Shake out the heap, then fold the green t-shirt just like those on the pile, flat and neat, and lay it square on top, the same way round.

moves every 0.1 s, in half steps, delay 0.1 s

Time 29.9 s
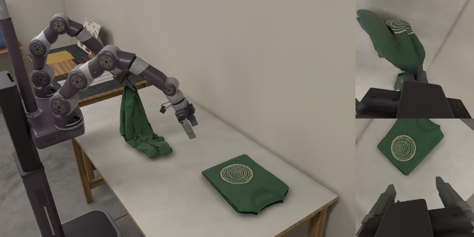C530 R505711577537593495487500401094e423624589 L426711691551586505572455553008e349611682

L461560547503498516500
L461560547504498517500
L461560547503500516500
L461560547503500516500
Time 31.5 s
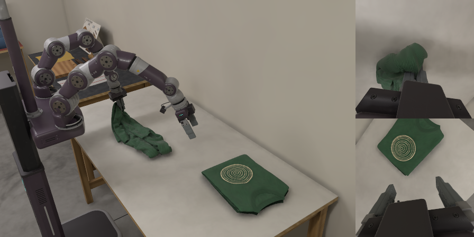C530 R505711577537593495487500401094e423624588 L396760731512599506583487554008e365642713

L459544554497500508500
L459544554497500508500
L458544555498500507500
L458542555497500505500
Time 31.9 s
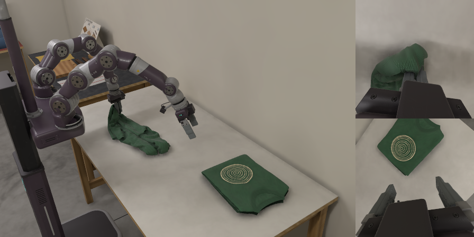C530 R505711577537593495487500401094e423624588 L387772745505600503584494554008e362651724

L458540555497500505500
L459540557497500505500
L463536551497500505500
L475522532
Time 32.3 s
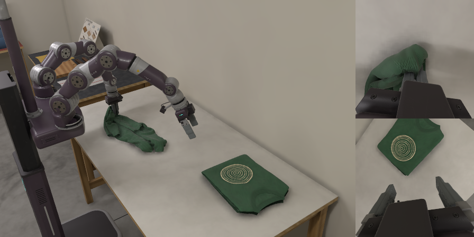C530 R505711577537593495487500401094e423624588 L380780756501600500584499554008e357661733

hold
hold
hold
hold
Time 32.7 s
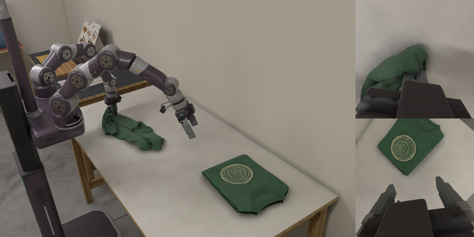C530 R505711577537593495487500401094e423624588 L378781758501600500584499554008e357662734

hold
hold
hold
hold
